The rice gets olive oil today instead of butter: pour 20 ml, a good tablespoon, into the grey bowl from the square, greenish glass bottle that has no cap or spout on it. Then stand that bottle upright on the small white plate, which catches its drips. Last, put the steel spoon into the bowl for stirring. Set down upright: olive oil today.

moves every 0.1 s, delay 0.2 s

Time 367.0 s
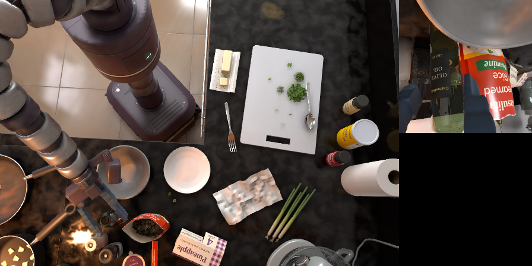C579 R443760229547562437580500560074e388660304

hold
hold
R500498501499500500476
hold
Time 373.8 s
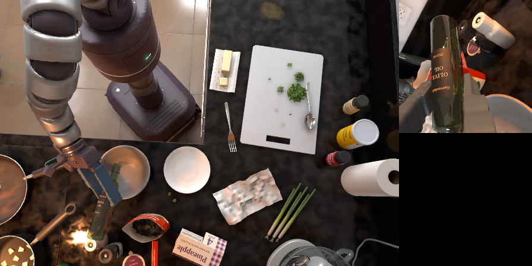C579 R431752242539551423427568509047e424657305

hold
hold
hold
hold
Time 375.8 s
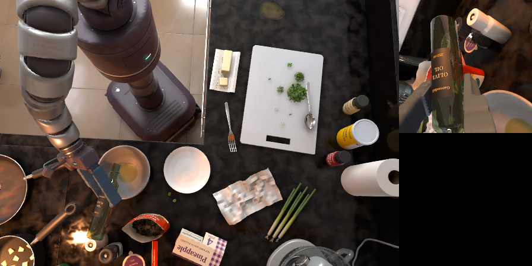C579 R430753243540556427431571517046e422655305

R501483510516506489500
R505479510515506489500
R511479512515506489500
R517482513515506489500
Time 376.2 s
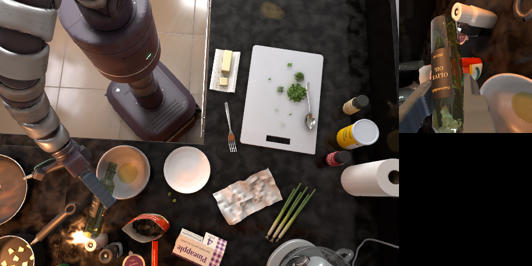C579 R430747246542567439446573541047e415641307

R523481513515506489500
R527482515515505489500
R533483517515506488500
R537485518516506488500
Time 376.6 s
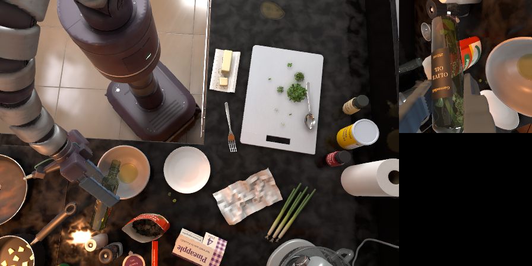C579 R438740251548573452461567563047e415630311

R539485519516505488500
R541485519515506488500
R543486519515506488500
R544488519516505488500e516499498
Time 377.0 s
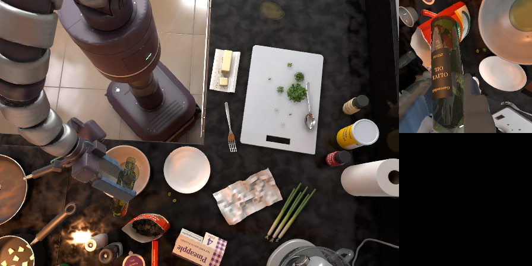C579 R454734258556575465478554581047e425624313

R545489519516505487500e513501497
R544491518516506487500e512503496
R542494518515506488500e510506494
R540498517515506488500e507510491
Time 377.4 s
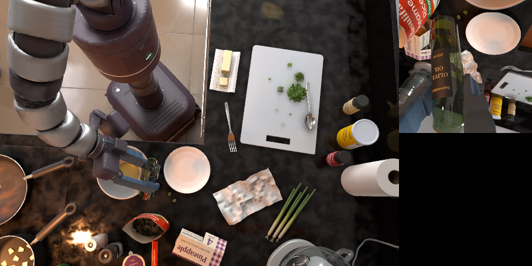C579 R473730267565572478494534594047e434623314

R538503517516506488500e505515488
R533512514514505490500e502521483
R527521511510504491500
R518529508505503494500
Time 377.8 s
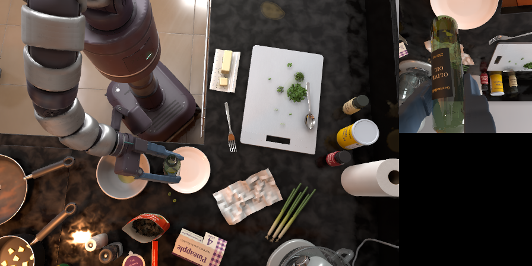C579 R490732274575565489506510599047e438627310

R509533505
R504527502500501500500
R500518501
R499509502
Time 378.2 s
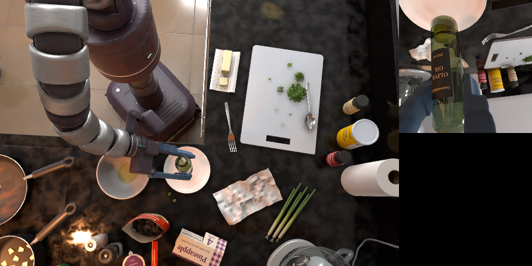C579 R497745276579561492509502600047e437639302

hold
hold
hold
hold
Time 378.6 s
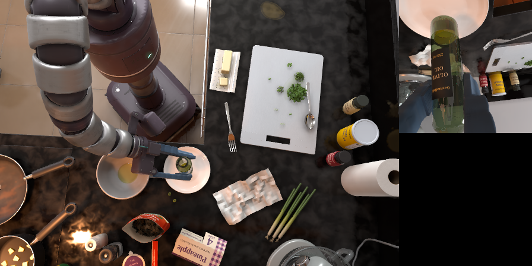C579 R497749276579561491510502599047e437644300

hold
R499498501
hold
hold
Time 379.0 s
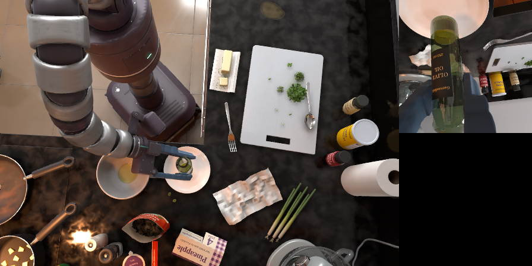C579 R497749276579561491510502599047e437644300

R500498501
hold
hold
R500505501
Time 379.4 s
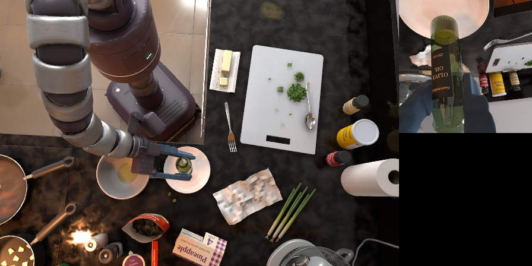C579 R496749276579561491510502599047e437644300

R500512501
R499517501
R499517502500500501500
R499513502
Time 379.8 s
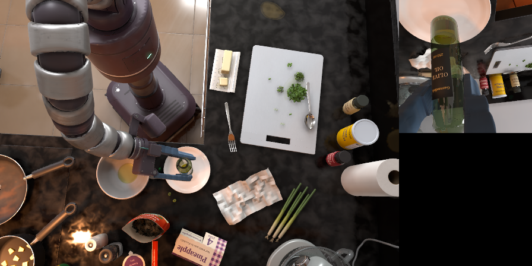C579 R497753276579561491510502599047e437647298

R500508502
R500502502
R500502502500500500513
hold
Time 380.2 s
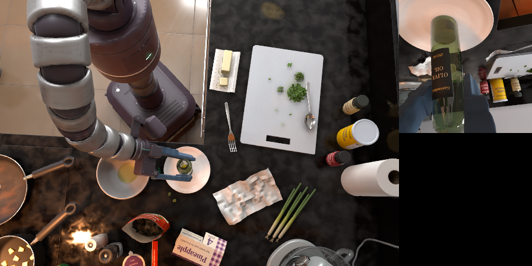C579 R496759276579561491510502599047e436652295

hold
R500498503
R500498503500500500516
R500498505
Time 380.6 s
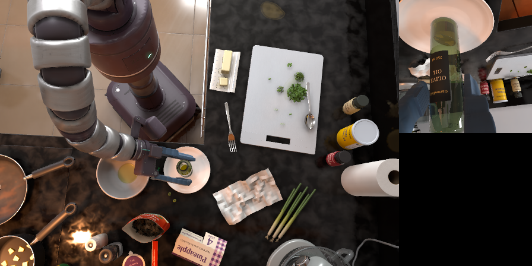C579 R496760276579561492510501600060e436653295

R501498507
hold
hold
hold
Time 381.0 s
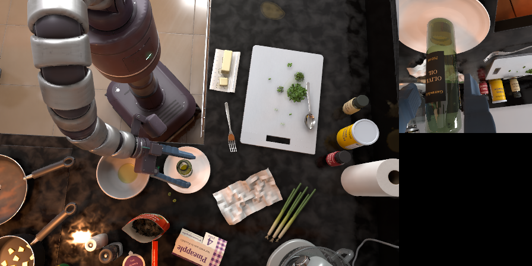C579 R497760278579561491510501600076e436653296

R491492503
R481484505500500501504
R470473508
R467464509
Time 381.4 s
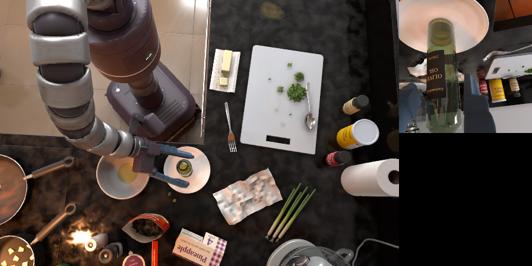C579 R494758278579561491510501599076e435652296

R476451507e488461521
R492441506
R506438503500500499500
R517439501501501499497
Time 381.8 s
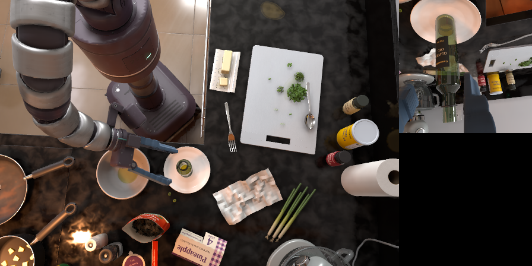C579 R483740280578562490511502599080e429637304

R534452498502504499500
R550465494501509499494
R559479493501512499500
R562486495501513499495
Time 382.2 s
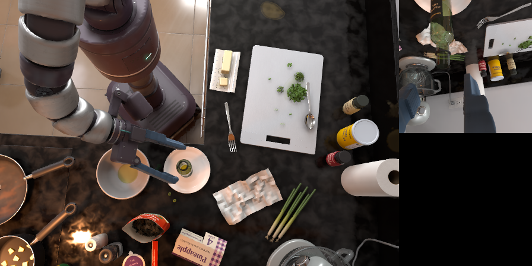C579 R493718279576563487516501599074e440619319

R561494500501514500500e547496528
R556497505501515500494e551499534
R551500510501515501500e549500537
R548502513501516501500e546501537
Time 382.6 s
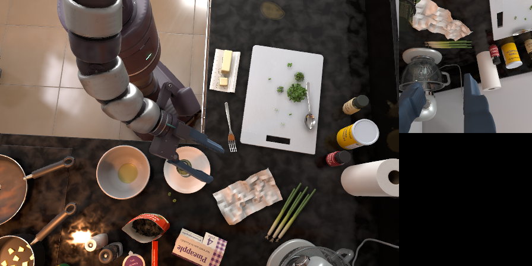C579 R519714277573564473535499594064e457615330

R548504515501516501494e548504540
R549506519501517501500e555510548
R549507521501518502495e557513554
R550511524502519502500
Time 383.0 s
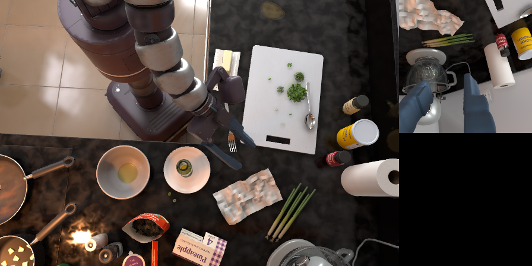C579 R540716282564565459556497583055e478616345

R552515528502521501496
R551518530501521501500
R548521532501519501500
R542524532501517501500
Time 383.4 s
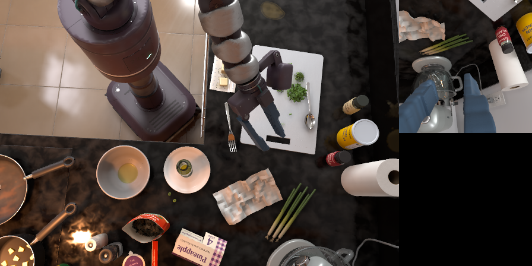C579 R562722291548568444577497563047e501623368

R536526531501515501500
R532526530502514500497
R528527527502512499500e529525497
R527526524502511499500e531519489
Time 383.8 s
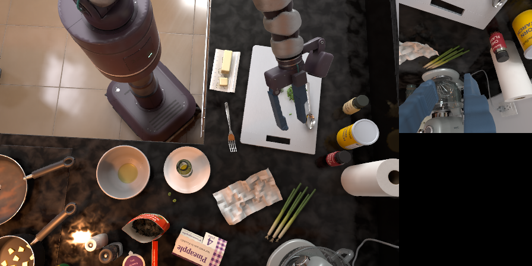C579 R579733304529570435591499541044e518639386

R526527523502511500500e532524488
R523523521502510500500e529528490
R522524523502510499500e529532494
R521524522501509499500e530534500
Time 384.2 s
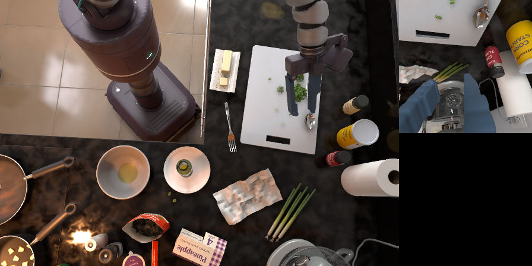C579 R591745315516571432597500522044e531650383

R520524520501508499500e529535504
R518524518501508499500e527539506
R517522516500507499500e523542511
R513521510500505499500
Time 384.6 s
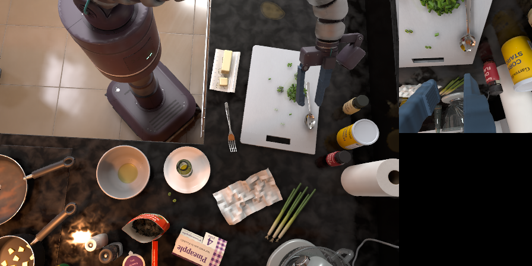C579 R601756325505573432600500507044e545665383

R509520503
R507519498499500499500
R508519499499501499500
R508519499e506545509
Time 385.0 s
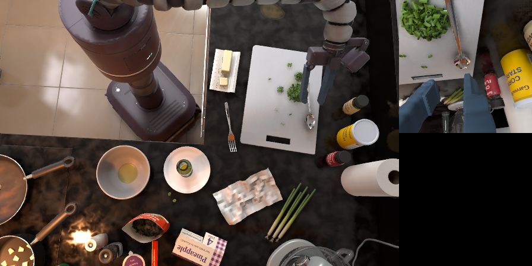C579 R606765328499573432600501499044e552683385

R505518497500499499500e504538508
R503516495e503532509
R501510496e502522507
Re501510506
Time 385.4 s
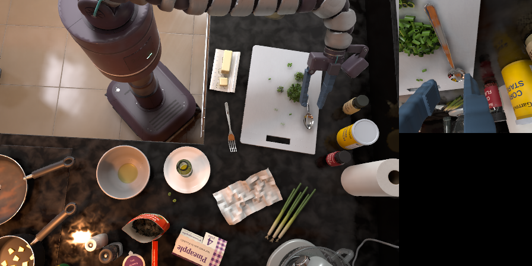C579 R608774327497574433600501496044e554701388

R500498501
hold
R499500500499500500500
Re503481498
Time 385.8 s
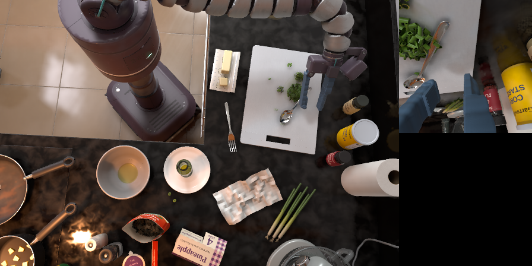C579 R609776326498574433600500498044e554708390

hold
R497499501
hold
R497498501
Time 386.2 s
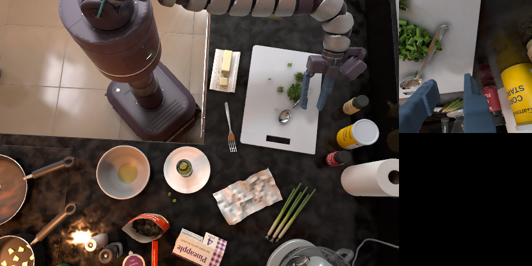C579 R609776326498573432600500498044e554706390

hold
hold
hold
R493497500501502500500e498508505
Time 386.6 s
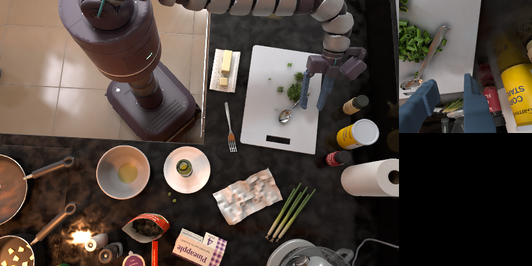C579 R609776326498573432600500498044e555705390

R488496499501503499500e497506511
R483495498501504499500e497491510
R475494498503508499500
R469498499505513499497
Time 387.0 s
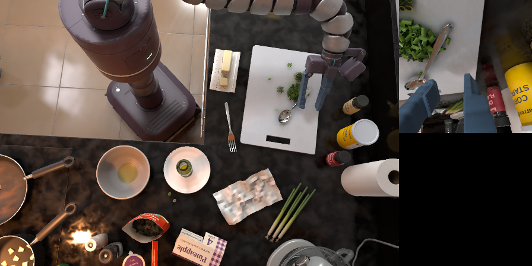C579 R607776326497574433600500495044e554707392

R474497500506515498500e502489487
R478500499506516499500e505494479
R481501499506515499500e506498476
R484501500506513499500e505503475
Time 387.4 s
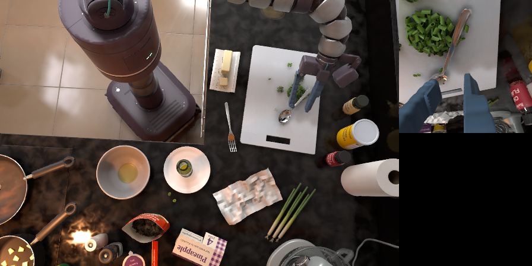C579 R596775325487579440597498476041e553699391

R487500500505511500500e501504478
R489500499504507500500
R493499499502504500500
hold
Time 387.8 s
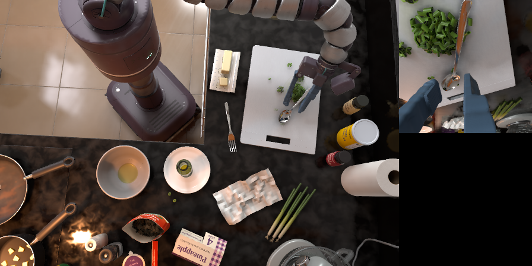C579 R592776325478583449591499460041e555697383

R496500500
hold
R497498501500500500490
R497500500e500497499
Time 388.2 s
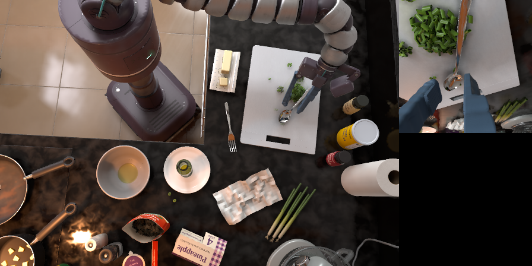C579 R591777324476584451590500457041e555699380

R497502499e499497500
R496503499e500497498
R496504500500500500496e500498499
R496504499
